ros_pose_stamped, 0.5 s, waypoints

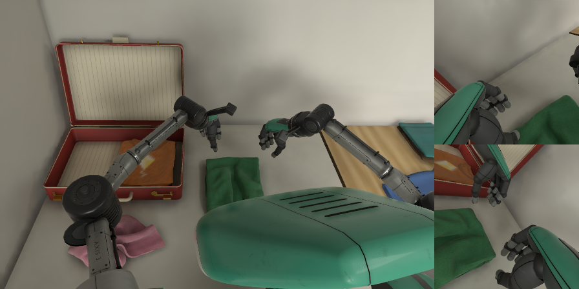R 665 -128 108, 8 5 -100, 85 52 10, 24, tips 15 28 124, 21 67 126, 4 66 125, -13 67 122, -27 69 110. L 720 30 99, -5 -25 -97, -98 19 0, 41, tips 15 -19 125, 21 -74 125, 4 -75 125, -13 -75 122, -28 -77 109. Base. Camera -75 128 769, 76 -10 -65, -10 -99 4
right_pose: {position: {x: 0.6648, y: -0.1278, z: 0.1078}, orientation: {x: 0.487, y: 0.872, z: 0.042, w: 0.024}}
right_gripper: {position: 0.0236}
right_thumb: {thumb_x: 0.0149, thumb_y: 0.0276, thumb_z: 0.1242}
right_index: {index_x: 0.0210, index_y: 0.0665, index_z: 0.1256}
right_middle: {middle_x: 0.0041, middle_y: 0.0660, middle_z: 0.1251}
right_ring: {ring_x: -0.0126, ring_y: 0.0667, ring_z: 0.1215}
right_little: {little_x: -0.0271, little_y: 0.0685, little_z: 0.1096}
left_pose: {position: {x: 0.7200, y: 0.0297, z: 0.0991}, orientation: {x: 0.629, y: -0.766, z: 0.079, w: 0.100}}
left_gripper: {position: 0.0405}
left_thumb: {thumb_x: 0.0149, thumb_y: -0.0189, thumb_z: 0.1246}
left_index: {index_x: 0.0207, index_y: -0.0742, index_z: 0.1250}
left_middle: {middle_x: 0.0043, middle_y: -0.0746, middle_z: 0.1252}
left_ring: {ring_x: -0.0127, ring_y: -0.0746, ring_z: 0.1217}
left_little: {little_x: -0.0275, little_y: -0.0771, little_z: 0.1089}
base: {forward: 0.0000, left: 0.0000, turn_left: 0.000}

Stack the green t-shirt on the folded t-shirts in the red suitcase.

right_pose: {position: {x: 0.6500, y: -0.1910, z: 0.1073}, orientation: {x: 0.522, y: 0.851, z: 0.041, w: 0.023}}
right_gripper: {position: 0.0240}
right_thumb: {thumb_x: 0.0147, thumb_y: 0.0271, thumb_z: 0.1246}
right_ring: {ring_x: -0.0125, ring_y: 0.0665, ring_z: 0.1215}
right_little: {little_x: -0.0271, little_y: 0.0681, little_z: 0.1096}
left_pose: {position: {x: 0.7184, y: -0.0378, z: 0.0982}, orientation: {x: 0.600, y: -0.790, z: 0.077, w: 0.101}}
left_gripper: {position: 0.0408}
left_thumb: {thumb_x: 0.0147, thumb_y: -0.0191, thumb_z: 0.1246}
left_index: {index_x: 0.0206, index_y: -0.0741, index_z: 0.1250}
left_middle: {middle_x: 0.0043, middle_y: -0.0747, middle_z: 0.1252}
left_ring: {ring_x: -0.0124, ring_y: -0.0741, ring_z: 0.1219}
base: {forward: 0.0008, left: 0.0105, turn_left: 0.074}
